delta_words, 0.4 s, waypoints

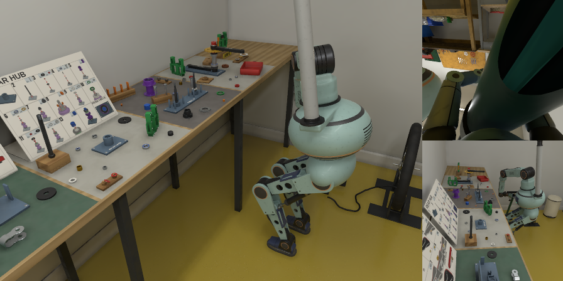R 689 857 1617, 74 -1 -67, 58 -49 65, 2, tips 0 -15 143, 3 -1 142, -10 2 142. Base. Camera 1428, -2 50 87, 100 4 0

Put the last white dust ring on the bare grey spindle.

R left 34 down 1 near 27 cw 14 open 20t500520488i476486476m524486479
